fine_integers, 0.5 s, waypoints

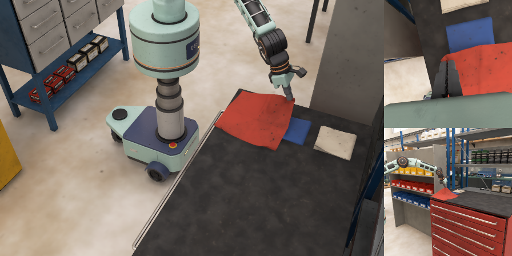R 739 -414 1076, 43 -5 -90, -2 -100 5, 2. Camera 917 -1555 2025, -32 64 -70, 90 44 -1
73926,-41385,107612,30153,-120,6843,190

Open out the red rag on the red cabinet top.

74439,-51285,112392,27804,-1116,9086,0
